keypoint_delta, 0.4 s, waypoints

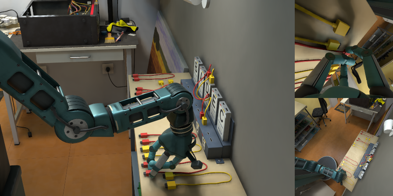R 20 676 803, -50 87 -3, -86 -50 -8, 17, tips 0 22 125, 12 7 151, -12 7 151. Base. Camera 688, 0 48 88, 100 0 0

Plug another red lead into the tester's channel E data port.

R500498501487492497512506499t500500499i479488486m521488486 B500500500
